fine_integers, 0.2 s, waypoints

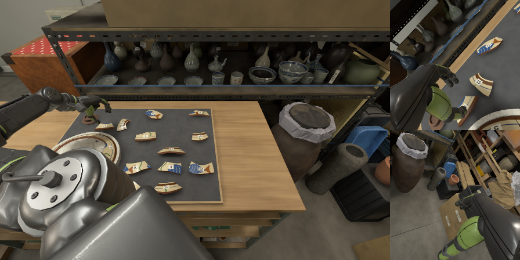R 331 -353 364, 0 0 -100, 100 0 0, 96, tips 15 -12 123, 21 106 124, 4 106 125, -13 107 122, -28 104 102. L 178 755 97, 15 7 -99, -89 -42 -17, 52, tips 15 -13 124, 24 -80 125, 6 -80 126, -10 -40 66, -22 -39 60. Base. Head 46 46. Camera 74 58 592, 49 50 -72, 71 -70 0
33052,-35267,36366,22214,22210,8,9600,1497,-1205,12306,2111,10565,12424,396,10633,12532,-1253,10669,12162,-2814,10436,10222,17802,75526,9697,-25281,16136,-1431,5209,1478,-1318,12421,2362,-8013,12541,592,-8042,12552,-977,-4003,6633,-2157,-3912,5968,0,0,0,7949,8002

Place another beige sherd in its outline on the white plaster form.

33122,-35176,36374,22219,22221,-1,9600,1492,-1200,12307,2113,10562,12425,393,10631,12533,-1256,10666,12164,-2816,10434,10224,17375,77079,9977,-27928,13248,-526,5210,1493,-1258,12420,2361,-8032,12542,589,-8048,12548,-983,-4043,6616,-2099,-3897,5915,-45,35,0,7932,8001
